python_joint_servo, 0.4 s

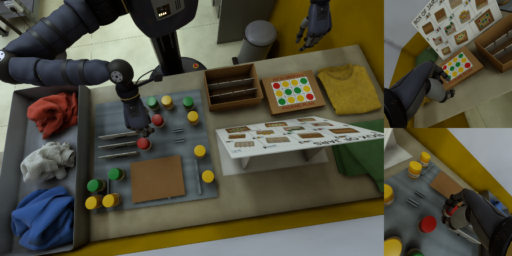R joints 104 69 -105 133 55 -81 87, 467 -276 110, 2 1 -100, 95 -32 1, 17, tips 15 31 124, 24 63 125, 6 63 125, -10 40 66, -22 39 59. L joints 75 88 -66 116 87 -62 10, 473 378 153, 0 0 -100, -94 33 0, 13, tips 15 -27 124, 15 -66 125, 7 -44 74, -10 -40 66, -22 -39 59. Torso joints 579. Base. Camera 729 -193 733, -27 8 -96, 47 88 -6
right.servo_j([1.817, 1.204, -1.829, 2.320, 0.958, -1.408, 1.513])
right.gripper.move(0.017)
right.move_thumb(0.015, 0.031, 0.124)
right.move_index(0.024, 0.063, 0.125)
right.move_middle(0.006, 0.063, 0.125)
right.move_ring(-0.010, 0.040, 0.066)
right.move_little(-0.022, 0.039, 0.059)
left.servo_j([1.309, 1.537, -1.144, 2.029, 1.527, -1.087, 0.181])
left.gripper.move(0.013)
left.move_thumb(0.015, -0.027, 0.124)
left.move_index(0.015, -0.066, 0.125)
left.move_middle(0.007, -0.044, 0.074)
left.move_ring(-0.010, -0.040, 0.066)
left.move_little(-0.022, -0.039, 0.059)
torso.move(0.579)
base.move(0.000, 0.000, 0.000)

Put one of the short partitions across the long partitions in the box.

right.servo_j([1.800, 1.439, -1.797, 2.188, 0.997, -1.266, 1.193])
right.gripper.move(0.018)
right.move_thumb(0.015, 0.030, 0.124)
right.move_index(0.023, 0.063, 0.125)
left.servo_j([1.308, 1.536, -1.145, 2.029, 1.526, -1.087, 0.181])
left.move_ring(-0.010, -0.041, 0.065)
